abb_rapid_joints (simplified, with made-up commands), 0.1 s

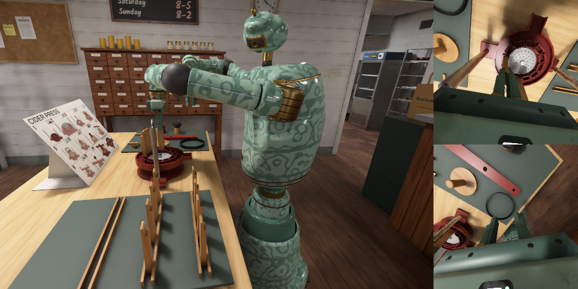R joints 135 64 -114 117 -108 111 -130, 420 -308 230, 0 1 -100, -59 -81 -1, 34. L joints 111 6 -98 75 -111 105 44, 519 -12 182, 1 0 -100, -17 99 0, 6. Torso joints 299. Base. Camera 271 875 442, 0 -93 -36, -100 -1 2
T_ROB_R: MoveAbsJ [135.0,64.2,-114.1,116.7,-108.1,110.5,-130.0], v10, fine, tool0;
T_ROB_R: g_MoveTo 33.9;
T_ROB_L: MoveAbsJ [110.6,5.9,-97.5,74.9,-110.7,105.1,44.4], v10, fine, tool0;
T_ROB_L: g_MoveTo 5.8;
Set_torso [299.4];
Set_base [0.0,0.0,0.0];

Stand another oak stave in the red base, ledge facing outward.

T_ROB_L: MoveAbsJ [110.0,6.2,-97.5,75.4,-110.9,104.5,44.8], v40, fine, tool0;
T_ROB_L: g_MoveTo 0.0;
Set_base [0.0,0.1,0.0];
